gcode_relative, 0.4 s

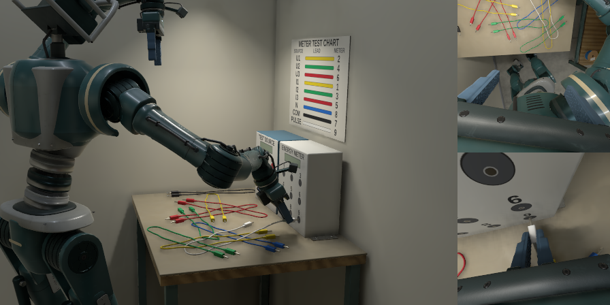R 470 -456 51, 41 -28 -87, -58 -82 -1, 11. L 256 -132 507, -8 -12 -99, -76 -63 14, 110. Base. Camera -770 -1243 520, 76 62 -19, 63 -77 1

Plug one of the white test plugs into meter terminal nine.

T1 G91 G1 X17.1 Y-12.3 Z0.3 A0.0 B0.0 C0.0 S0.0
